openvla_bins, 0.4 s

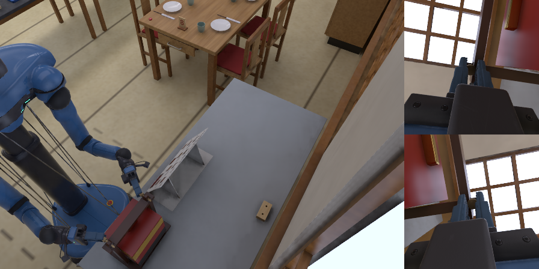R -416 428 1205, 100 4 -3, 0 -58 -81, 16. L -288 266 1319, 45 73 -52, 0 58 82, 16. Base. Camera 1531, 0 -58 -82

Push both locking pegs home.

128 128 128 128 128 128 0 129 128 128 128 128 128 0 128 128 128
